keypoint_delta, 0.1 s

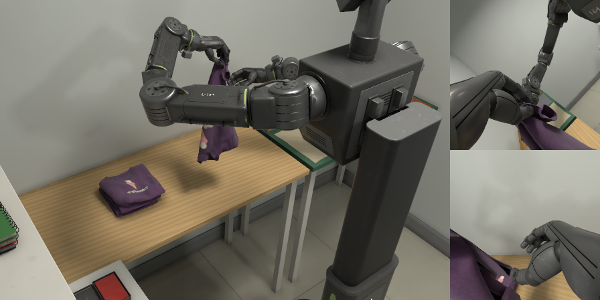R 61 792 1460, -72 39 -57, -62 0 79, 37, tips 13 16 104, 17 66 106, 3 66 105, -10 66 102, -23 67 92. L 15 658 1353, 41 90 16, -83 44 -34, 0, tips 13 -37 103, 18 -48 105, 3 -48 104, -11 -43 102, -23 -44 91. Base. Camera 1181, 2 59 81, 100 -3 0

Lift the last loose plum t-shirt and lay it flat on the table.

R488506488490499509499499502t500501500i500497499m500498500r500500500l500500500 L500500500t502485493i499512495m501504498r500499500l500500500 B500500500
